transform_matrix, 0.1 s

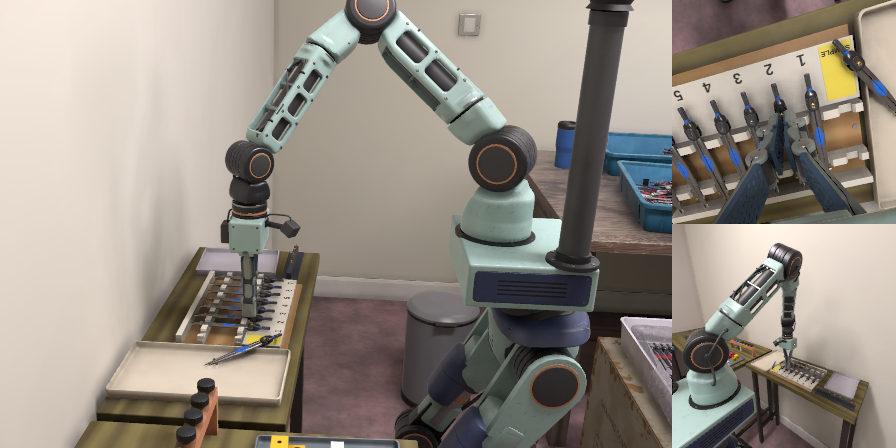R 487 61 850, 0 0 -100, 2 100 0, 3. Base. Camera 300 1355 1471, 2 -94 -33, -100 -3 4
matrix: -1.000 0.019 0.001 0.487 0.019 1.000 0.003 0.061 -0.001 0.003 -1.000 0.850; gripper: 0.003
base: 0.000 0.000 0.000

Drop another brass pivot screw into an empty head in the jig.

matrix: -1.000 0.019 0.002 0.487 0.019 1.000 0.003 0.061 -0.002 0.003 -1.000 0.857; gripper: 0.018
